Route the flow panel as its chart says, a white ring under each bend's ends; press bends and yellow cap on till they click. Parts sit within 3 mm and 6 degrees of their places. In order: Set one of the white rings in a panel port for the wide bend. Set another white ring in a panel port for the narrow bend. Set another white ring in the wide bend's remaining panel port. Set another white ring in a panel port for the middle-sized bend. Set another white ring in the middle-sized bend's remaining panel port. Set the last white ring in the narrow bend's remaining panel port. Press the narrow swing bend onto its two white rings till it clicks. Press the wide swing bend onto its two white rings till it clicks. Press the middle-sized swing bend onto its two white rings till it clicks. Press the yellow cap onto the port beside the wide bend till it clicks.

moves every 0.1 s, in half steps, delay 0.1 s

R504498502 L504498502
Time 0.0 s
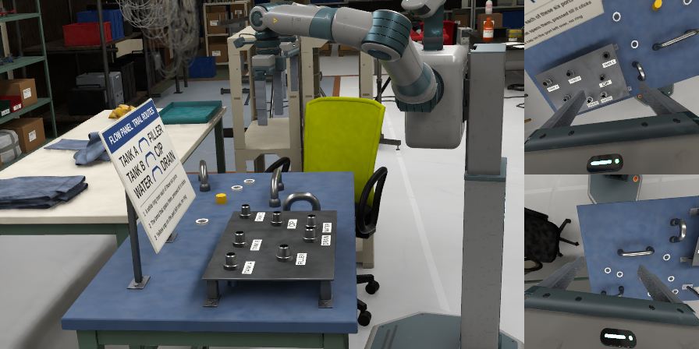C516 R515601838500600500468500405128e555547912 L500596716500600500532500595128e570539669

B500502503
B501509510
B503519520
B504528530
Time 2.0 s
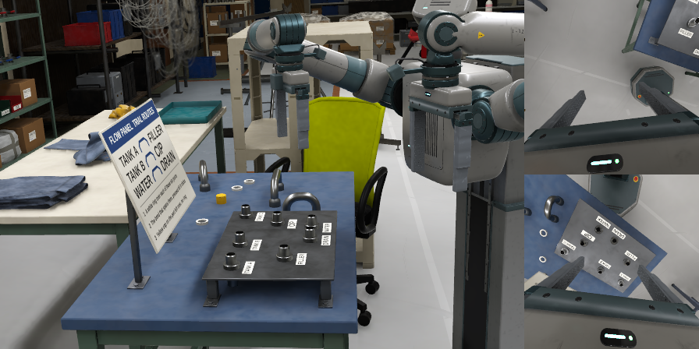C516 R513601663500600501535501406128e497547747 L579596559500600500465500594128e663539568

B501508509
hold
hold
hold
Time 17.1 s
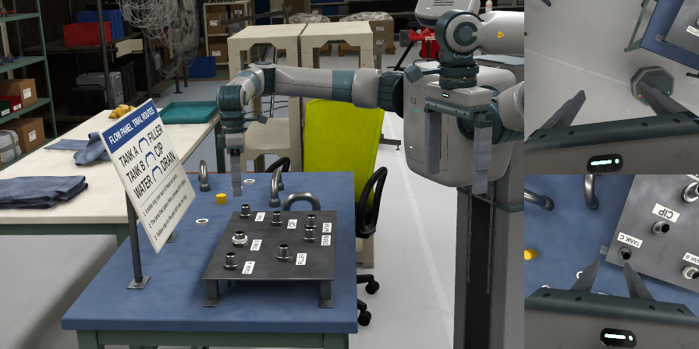C516 R472650734500600499507499400058e497582816 L582596557501600500463500593128e666539567

R492510642502520500500
R494512642502520500500e566510601
R494516642500518500500e572512599
R494518642500518500500e572510589
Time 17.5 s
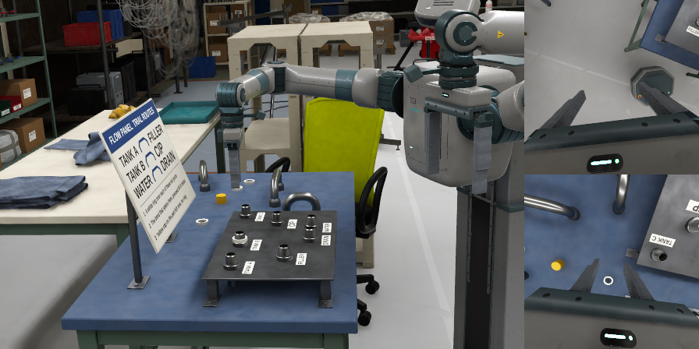C516 R471652757500600500495500400058e508585834 L582596557501600500463500593128e666539567

R492520640500518500500
R492522640502518500500
R492524640502518500500
R492524640502518500500
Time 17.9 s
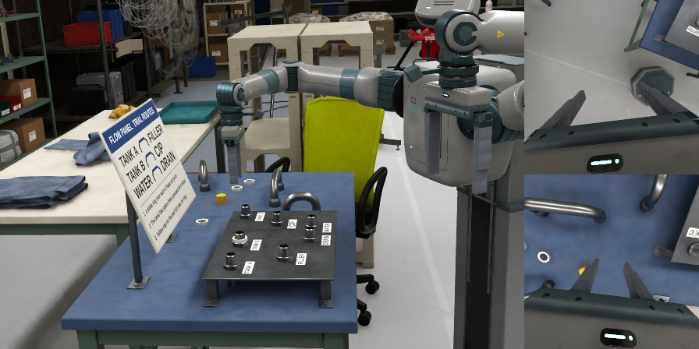C516 R469656781500600500485500401058e521587848 L582596557501600500463500593128e666539567

R492524638500518500500
R492524638500518500500
R494526638500518500500
R492526640502518502500
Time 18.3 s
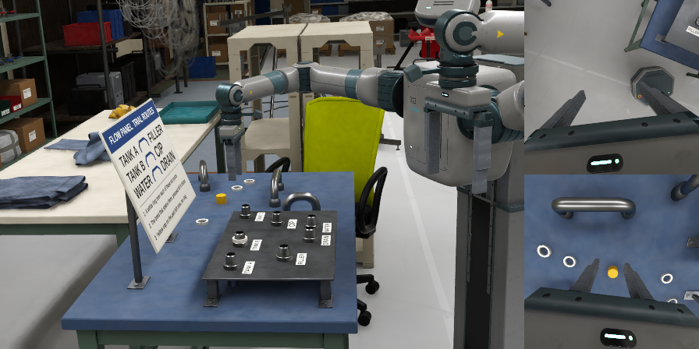C516 R467660804501600499475499403058e534589858 L582596557501600500463500593128e666539567

R494530638502518502500
R493534630502518502500
R495540618502518500500
R496540588502514500500
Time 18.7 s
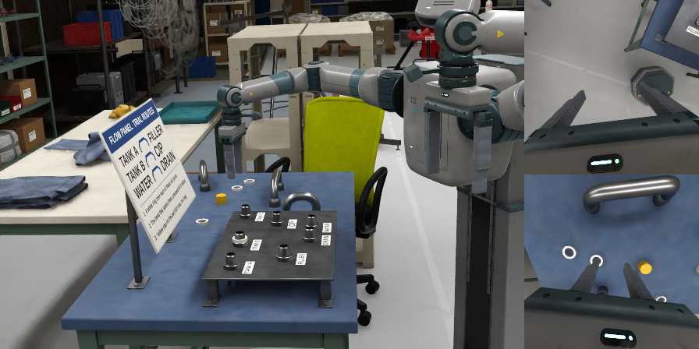C516 R466666827500600499465500406058e543591863 L582596557501600500463500593128e666539567

R500536556502510500500
R499522526
R502510510
hold
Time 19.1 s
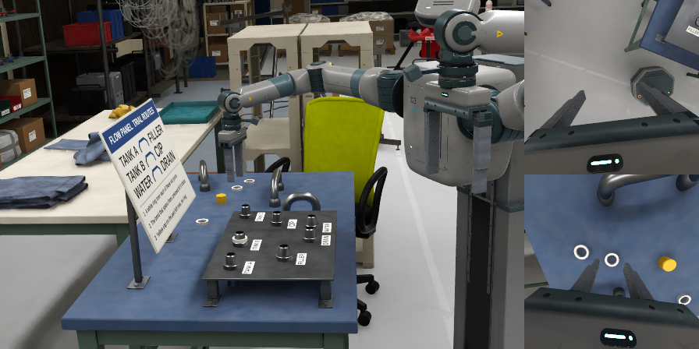C516 R466671834500600500461500408058e544591864 L582596557501600500463500593128e666539567

hold
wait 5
R502498498
R502498496
hold
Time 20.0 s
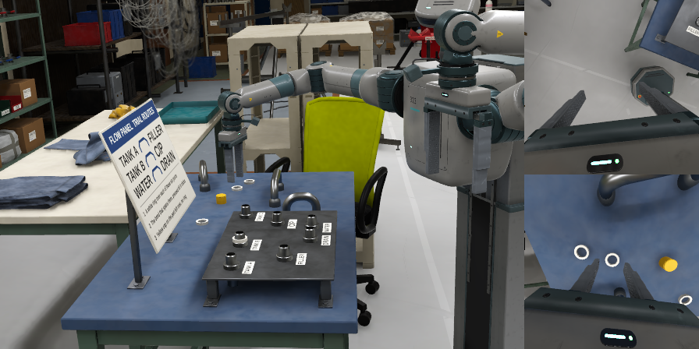C516 R466672834500600500461500408058e544591864 L582596557501600500463500593128e666539567

hold
hold
R504506500
R506516498
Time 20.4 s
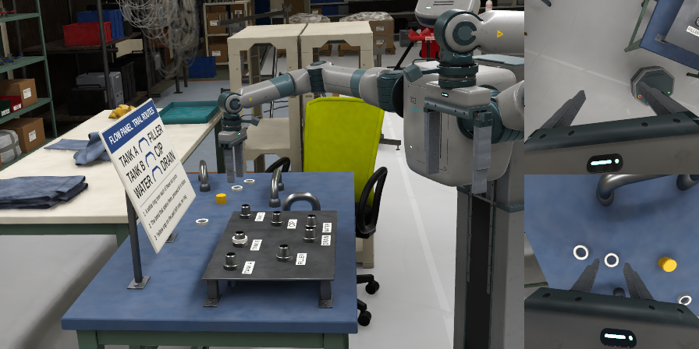C516 R466672833500600500461500408058e544591864 L582596557501600500463500593128e666539567

R508528498
R506536498
R506536498
R504532498
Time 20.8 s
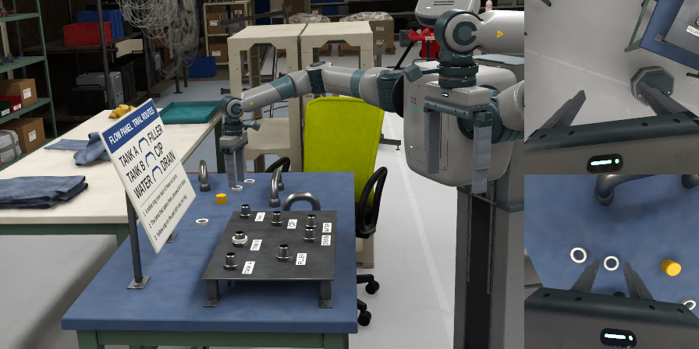C516 R467677833500600500461500408058e544592864 L582596557501600500463500593128e666539567

hold
R502508500
hold
R502498500500500500473
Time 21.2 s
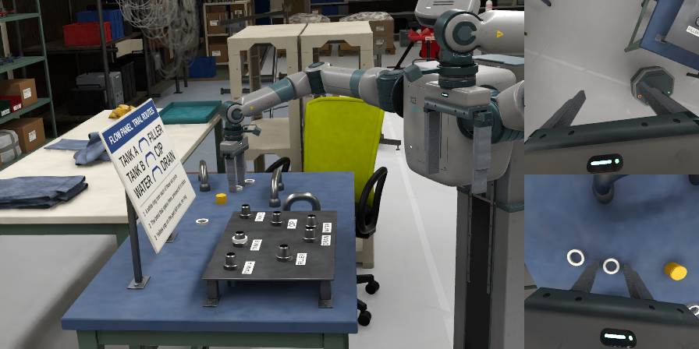C516 R467680833500600500461500408058e543592863 L582596557501600500463500593128e666539567

hold
hold
hold
hold
hold
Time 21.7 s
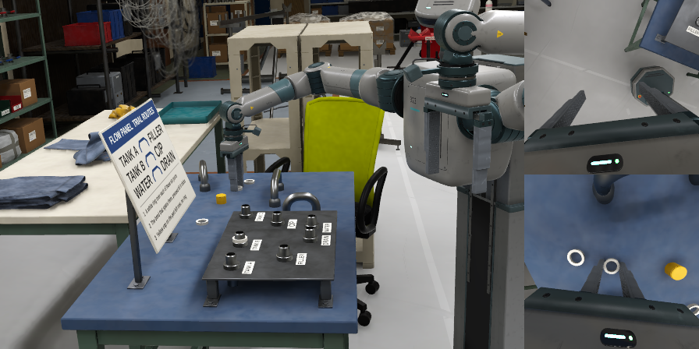C516 R467680833500600500460500408037e543592863 L582596557501600500463500593128e666539567

hold
R502498500500500502493
R502498500500500502504
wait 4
R502484500
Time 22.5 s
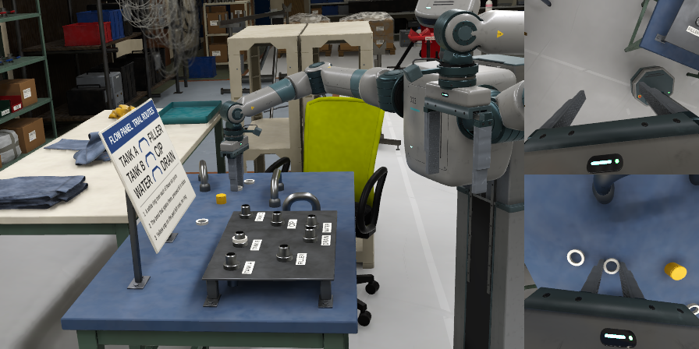C516 R467680833500600500461500408037e544592864 L582596557501600500463500593128e666539567

R504466496
R511440474
R524424449
R535426415
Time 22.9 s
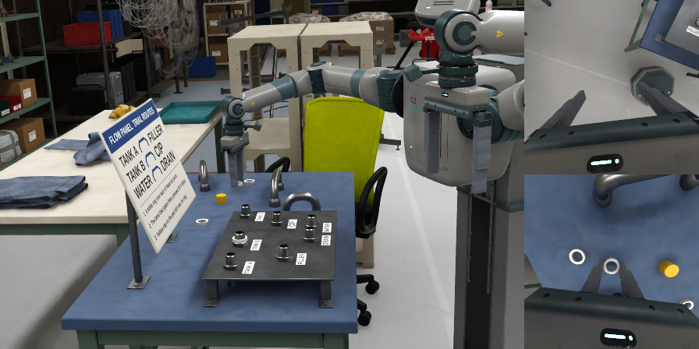C516 R468672829499600500460500408037e545591864 L582596557501600500463500593128e666539567

R546440392
R551458376
R553470370498500498500
R553478368e457494476 Le496500500
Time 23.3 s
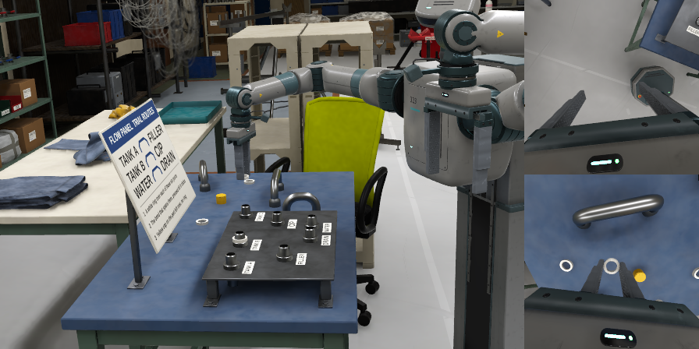C516 R476664810499600501460500408037e542591863 L582596557501600500463500593128e666539567

R555482368
R555482366
R558482364
R557484366
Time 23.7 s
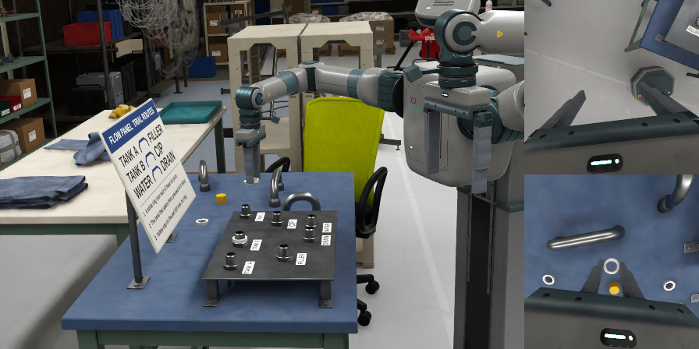C516 R485661788499600501460500408037e533589857 L582596557501600500463500593128e666539567

R555484368
R555486368e415486429
R555484368
R555484368
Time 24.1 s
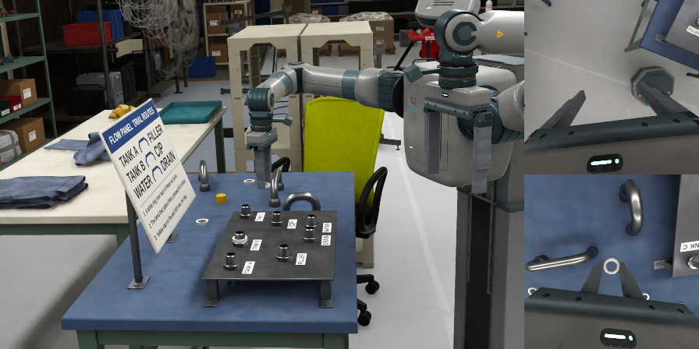C516 R494659765499600500460500408037e519588846 L582596557501600500463500593128e666539567

R555484368
R555484368
R555484368e413480374
R555484370e419480367
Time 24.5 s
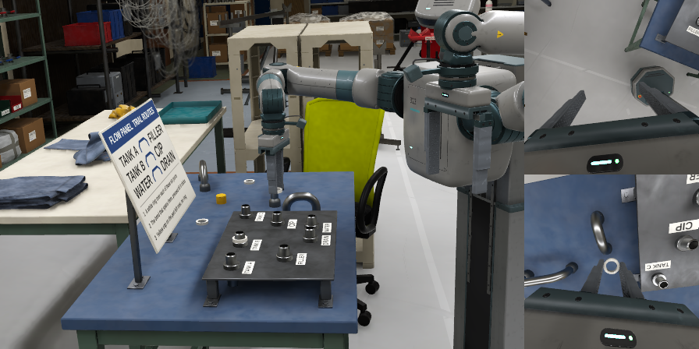C516 R503656743500600500460500408037e503585827 L582596557501600500463500593128e666539567

R555482370
R555482370500500500500
R553484370
R553486374
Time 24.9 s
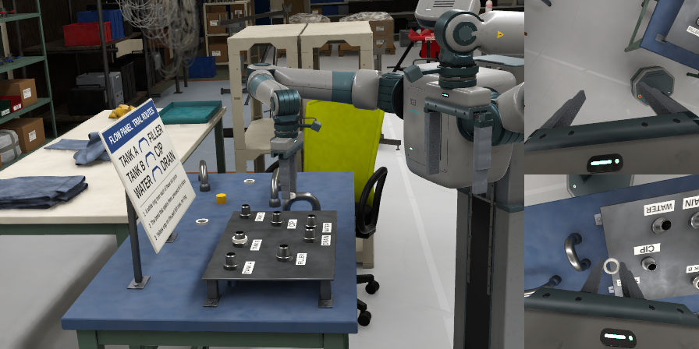C516 R512653720499600501460501408037e491582802 L582596557501600500463500593128e666539567

R551486384e466486361
R540488408e478486389
R529490435
R515494465
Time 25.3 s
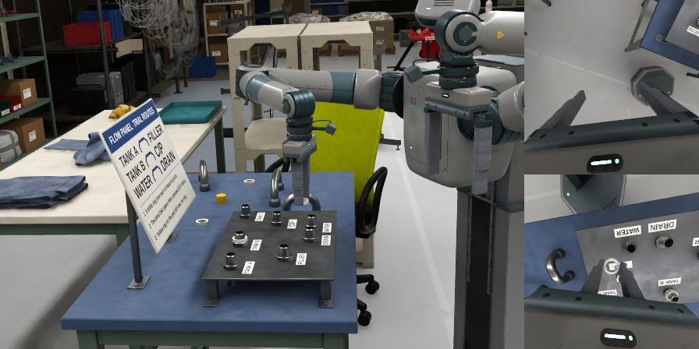C516 R519652703500600501460501408037e487580781 L582596557501600500463500593128e666539567

hold
R502498498
hold
hold
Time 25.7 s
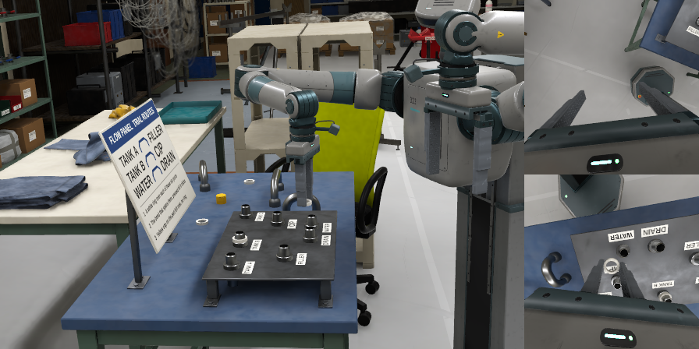C516 R519651701500600501460500408037e486580778 L582596557501600500463500593128e666539567

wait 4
R500500506
hold
hold
R502498504
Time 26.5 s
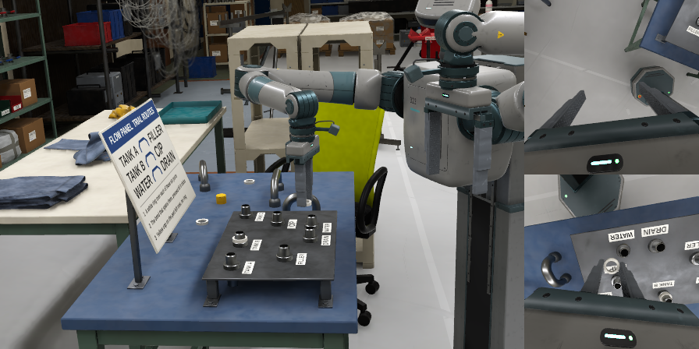C516 R519652701500600501460500408037e486580779 L582596557501600500463500593128e666539567

hold
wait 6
R504500494
R509500484
R515500467
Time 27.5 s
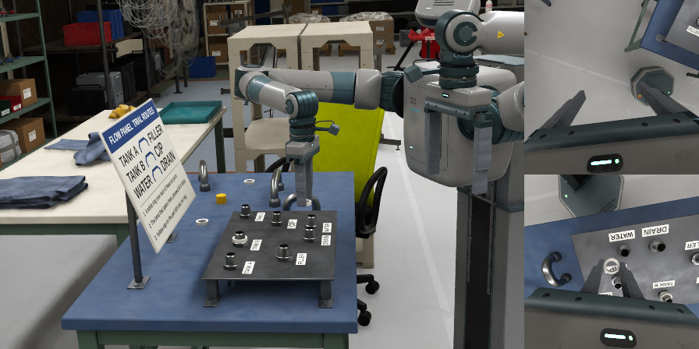C516 R520652701500600501460500408037e486580778 L582596557501600500463500593128e666539567

R522502455
R522506455
R517512465
R511522482498500500500
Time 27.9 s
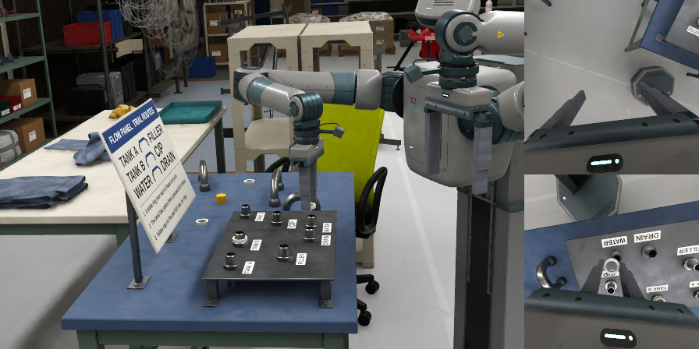C516 R523652693499600501460501408037e486580768 L582596557501600500463500593128e666539567

R504530494
R502534502
R500534502
R502530502
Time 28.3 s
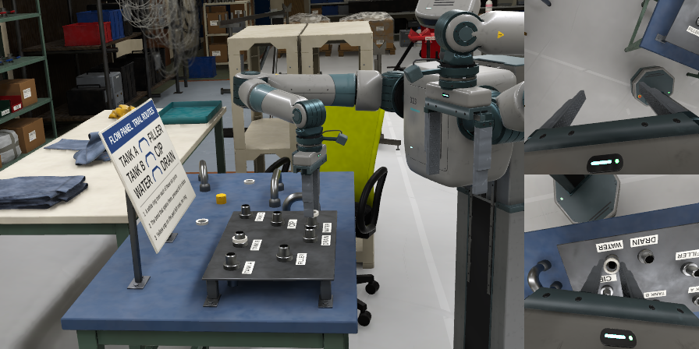C516 R523657692500600500460500408037e486584767 L582596557501600500463500593128e666539567

R502528504e500514494
R502516504
hold
hold
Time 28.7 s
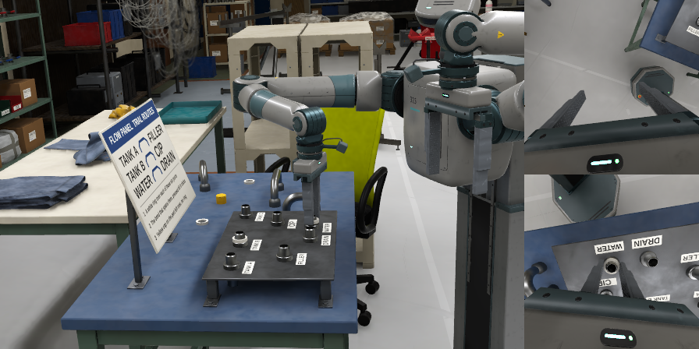C516 R523661692500600500460500408037e485586767 L582596557501600500463500593128e666539567

hold
R502500504500500500521
hold
hold
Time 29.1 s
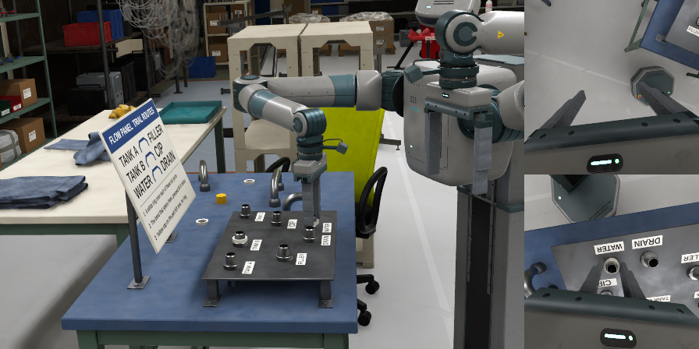C516 R523662692500600500460500408058e485586767 L582596557501600500463500593128e666539567

hold
hold
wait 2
R500484502
R500468504
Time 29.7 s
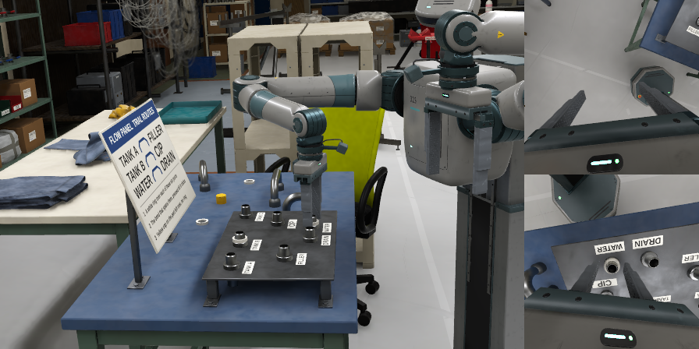C516 R523661692500600500460500408058e485586767 L582596557501600500463500593128e666539567

R498448512
R495438526
R484440557500502500500
R474450593500504500500
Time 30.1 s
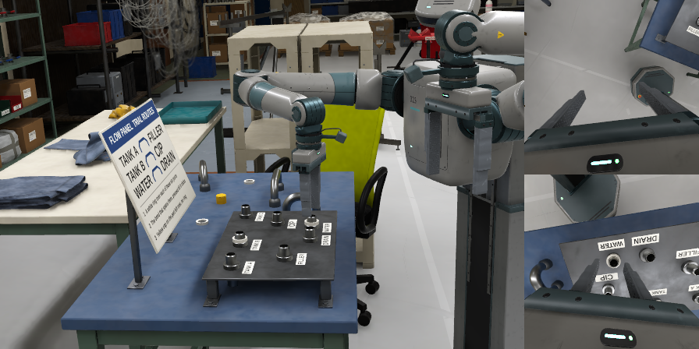C516 R522652695499600500460500408058e486580772 L582596557501600500463500593128e666539567

R465464619500506500500
R463476633500508500500e528492653
R462484637e540494654
R462488639502506500500e550502656
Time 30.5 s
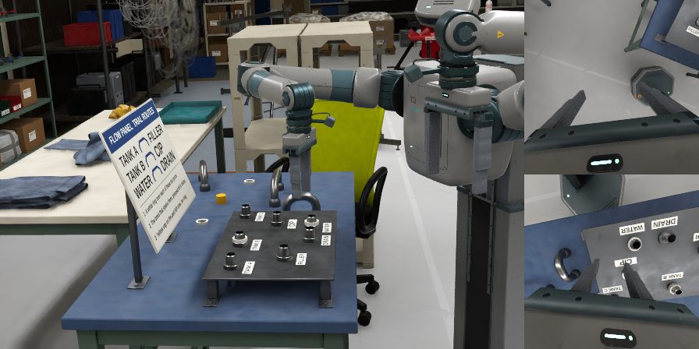C516 R516647716499600499457499410058e490578797 L582596557501600500463500593128e666539567

R462490639502506500500e560510653
R460490639502508500500e570512651
R460490639e580512645
R462492639500506500500e591514638
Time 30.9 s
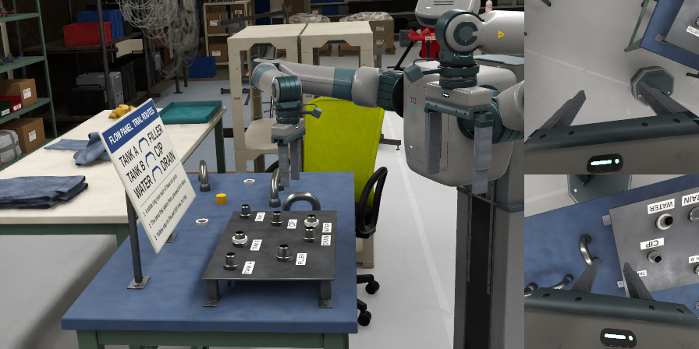C516 R509646739499600500453500412058e501580824 L582596557501600500463500593128e666539567

R462494637500506500500e597516630
R462498637500508500500
R462502637
R462508637502506500500
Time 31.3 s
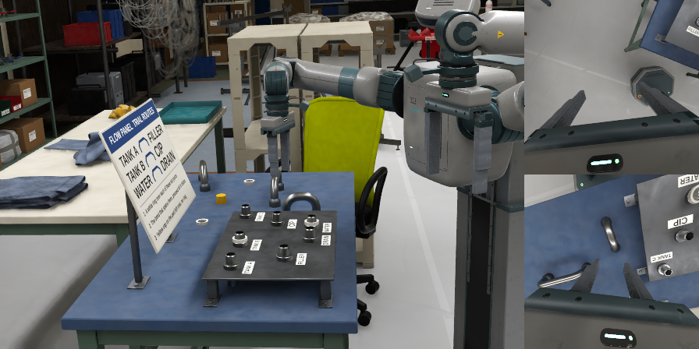C516 R502645762500600499450499413058e519583846 L582596557501600500463500593128e666539567

R462512637502506500500
R460516637502508500500
R460522637
R463526635502506502500
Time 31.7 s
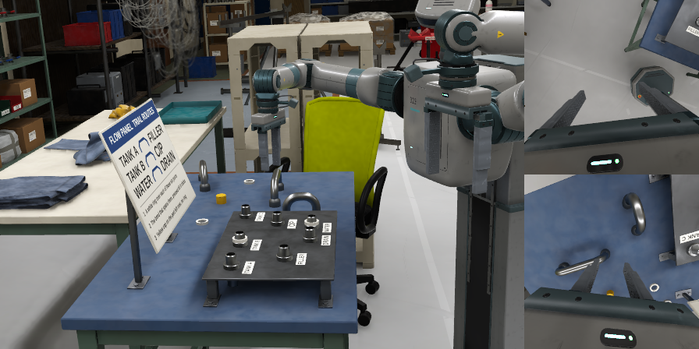C516 R495648785500600499447499415058e536588859 L582596557501600500463500593128e666539567

R463530633502506502500
R463532633502506502500
R463534633502506500500
R463534633502506500500
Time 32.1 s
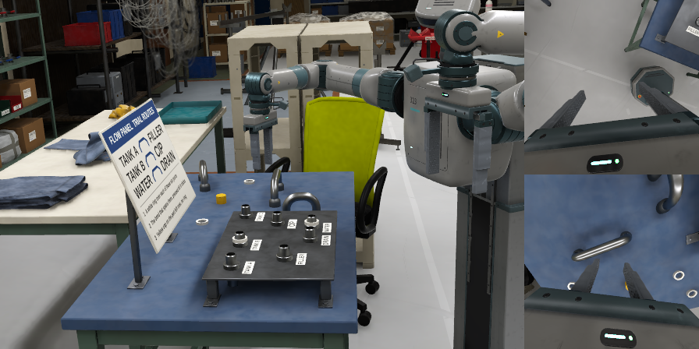C516 R489654807500600499444500417058e550590867 L582596557501600500463500593128e666539567

R463536633502506502500
R463536633502506502500e539510516 Le496498500
R463538631502506502500
R463538629500506502500
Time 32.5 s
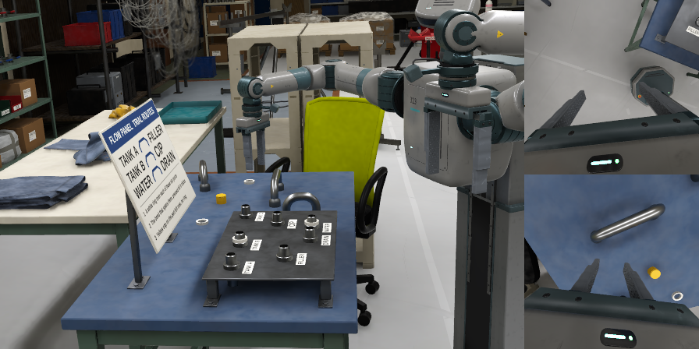C516 R482660830500600499442500419058e557591869 L582596557501600500463500593128e666539567

R465544623502506502500
R470548611502506502500
R477546581502506502500
R484540551
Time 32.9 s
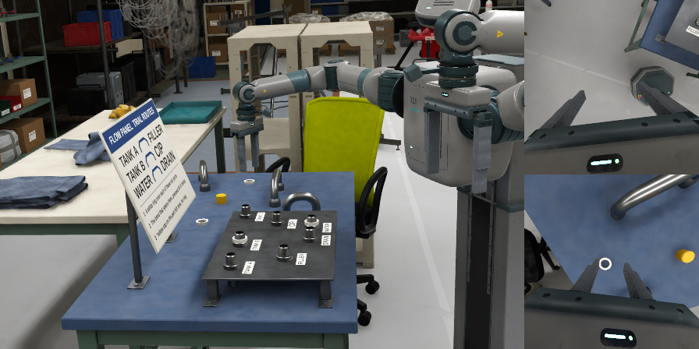C516 R477668849500600499439499421058e559591870 L582596557501600500463500593128e666539567

R493526524
hold
hold
hold
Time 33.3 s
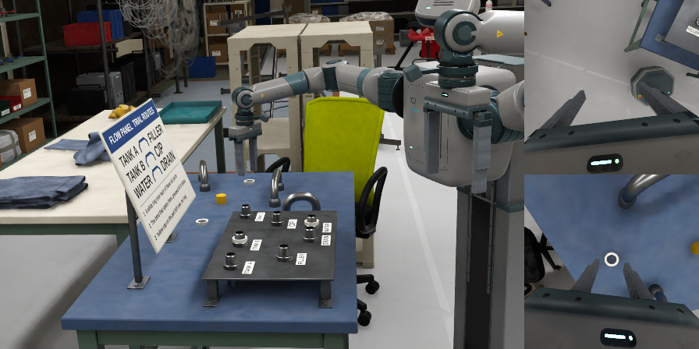C516 R476672852500600500438500422058e558591870 L582596557501600500463500593128e666539567

hold
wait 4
R502496496
hold
R502496496
